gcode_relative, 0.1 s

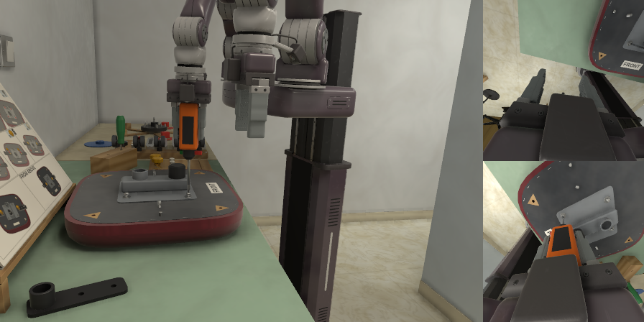R 336 164 1019, 0 -2 -100, 92 -40 0, 46. L 297 407 1069, 0 0 -100, -14 -99 0, 68. Base. Camera 566 974 1156, -40 -89 -23, -91 40 4

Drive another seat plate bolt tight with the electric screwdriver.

T1 G91 G1 X0.9 Y0.6 Z-0.7 A0.0 B0.0 C0.0 S36.6
